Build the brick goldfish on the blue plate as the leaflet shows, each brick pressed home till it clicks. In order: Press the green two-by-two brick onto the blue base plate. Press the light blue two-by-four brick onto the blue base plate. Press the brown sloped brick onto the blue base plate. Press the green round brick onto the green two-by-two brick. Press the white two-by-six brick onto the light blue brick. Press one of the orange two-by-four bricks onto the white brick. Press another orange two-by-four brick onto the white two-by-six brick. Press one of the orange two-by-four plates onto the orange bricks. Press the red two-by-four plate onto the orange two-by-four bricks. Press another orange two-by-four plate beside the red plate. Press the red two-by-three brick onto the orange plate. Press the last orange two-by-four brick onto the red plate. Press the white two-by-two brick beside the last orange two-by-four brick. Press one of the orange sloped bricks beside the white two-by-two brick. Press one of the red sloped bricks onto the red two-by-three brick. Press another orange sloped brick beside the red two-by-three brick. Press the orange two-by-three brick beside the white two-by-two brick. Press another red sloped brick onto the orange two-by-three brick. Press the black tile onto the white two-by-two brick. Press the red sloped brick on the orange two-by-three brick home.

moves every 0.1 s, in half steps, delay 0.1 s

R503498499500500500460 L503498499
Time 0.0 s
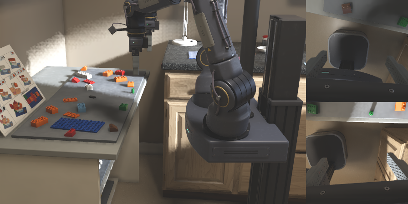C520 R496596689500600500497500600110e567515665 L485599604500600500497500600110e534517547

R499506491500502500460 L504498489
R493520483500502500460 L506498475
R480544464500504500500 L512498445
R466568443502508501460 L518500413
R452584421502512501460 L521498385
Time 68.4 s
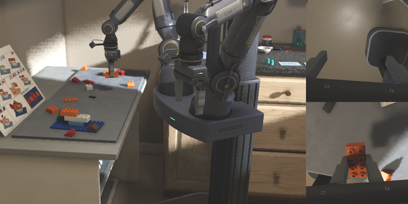C520 R448633698500600501478499598031e500517698 L528601513500600500458500591110e587518557

R483500366498518499500
R483500366497516501500
R483500366497516501500e449510471
R483498364497518501500
R483498366500518500500
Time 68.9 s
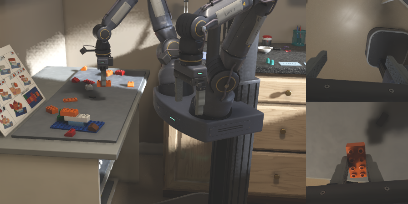C520 R444633663500600500493500600031e488519691 L528601513500600500458500591110e587518557

R483500364500518500500
R483500366498518499500
R482500368497516501500
R483498366497516501500
R485498367499516502500
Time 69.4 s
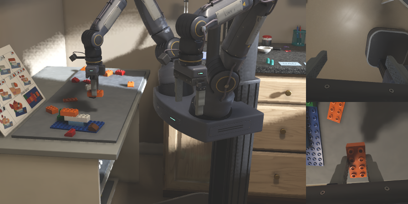C520 R439634628500600500509500600031e475524671 L528601513500600500458500591110e587518557

R485498379499516502500
R487500393497514501500
R490508421498510499500
R493518449498506499500
R496526480
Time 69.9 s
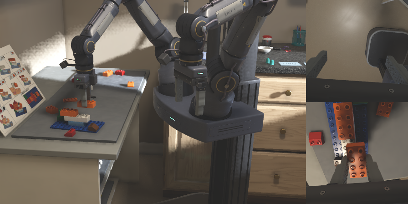C520 R436635600501600500521500598031e469530653 L528601513500600500458500591110e588518557

R499528496
R501520503499500502500
hold
hold
hold
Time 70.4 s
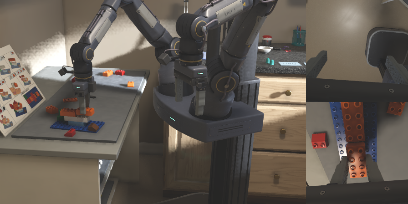C520 R435640598500600500521500598031e468532651 L528601513500600500458500591110e588518557

hold
hold
R501498504
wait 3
R497502501
R496504501
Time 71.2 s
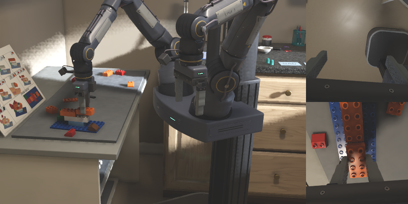C520 R435640599500600500521500598031e468532651 L528601513500600500458500591110e587518557

R497506503
R499506504
R501508503
R501508503
hold
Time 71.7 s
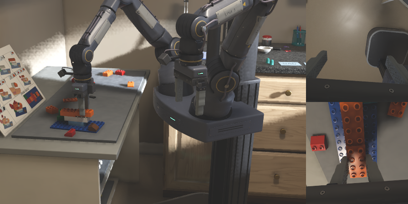C520 R435642599500600500521500598031e467533650 L528601513500600500458500591110e587518557

hold
R501508503501500498500
R501514503
R503518503
R503522503500500500500
R503518503
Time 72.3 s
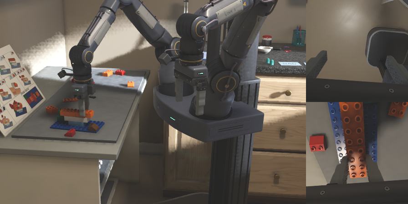C520 R435642599500600500521500598031e467534650 L528601513500600500458500591110e587518557

hold
hold
R501510503
R501502503500500500510
R501500503
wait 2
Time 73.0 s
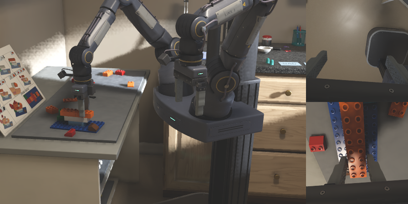C520 R435643599500600500521500598041e467534650 L528601513500600500458500591110e587518557

hold
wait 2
R499484502
R499466502500500500503
R501442504e511482525
R498432512500498500500
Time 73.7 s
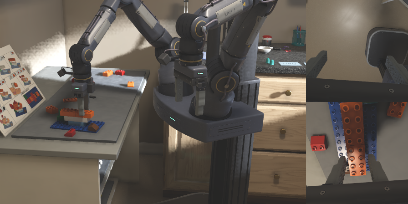C520 R434638599500600500521500598041e469531652 L528601513500600500458500591110e588518557

R486444536500492500500
R476468561500488500500
R464490591500482500500
R455496613500478500500
R451500625501474498500
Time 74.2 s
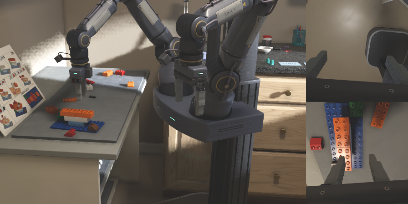C520 R428629614500600500510500599044e470527667 L528601513500600500458500591110e587518557

R450500629500474500500
R449500631500474500500
R450500629500474500500
R450508629502474501500
R450520627502474501500
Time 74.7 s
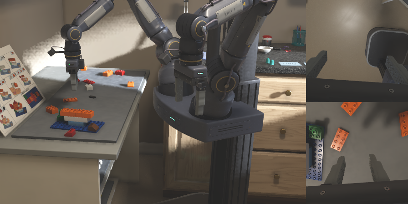C520 R415629646500600500487500599044e470528683 L528601513500600500458500591110e587518557

R454544615500476500500
R457566606500478500500
R472562573500484500500
R485544546501490503500
R493520521
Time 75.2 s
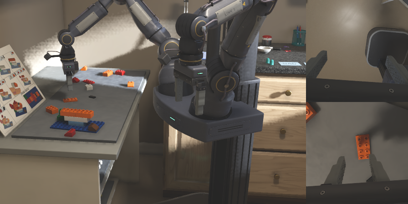C520 R405642672501600500469500595044e463535691 L527601513500600500458500591110e587518557

hold
R502498501500500500500
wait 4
R501500498
hold
hold
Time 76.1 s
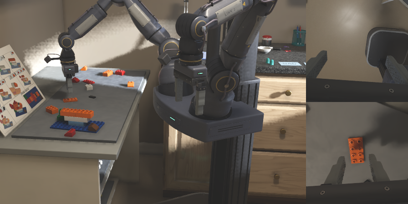C520 R404644673500600500468500595044e463536691 L528601513500600500458500591110e587518557

R502498501
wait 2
R504510501
R504524499500498500500
R504538501
R502544501
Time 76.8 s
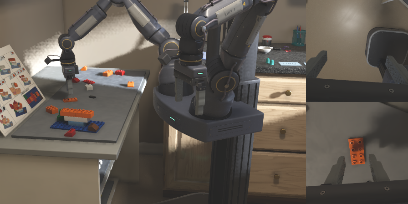C520 R404647673500600500468500595044e461538691 L528601513500600500458500591110e587518557

R502538501
R502530501500500500460
R502514501500500500460
R502506501500500500460
R500500500
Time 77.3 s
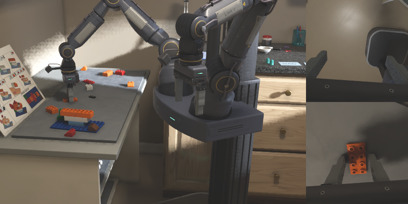C520 R404655673500600500467500595044e457541690 L528601513500600500458500591110e587518557

hold
R500498500499500502460
R502498501
hold
hold
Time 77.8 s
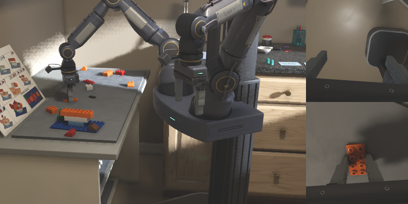C520 R404655673500600500467500595031e458541690 L528601513500600500458500591110e587518557

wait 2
R505482485500504500500
R508462463500508500500e514482490
R512430426500516500500
R518412394501524498500
R521416370500528500500
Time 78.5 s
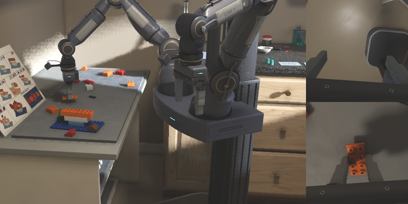C520 R406645663500600500475500597031e462535685 L528601513500600500458500591110e587518557

R524436361500530500500
R524464356498532499500
R524486356498532499500
R523498360498532499500
R523498366500530500500
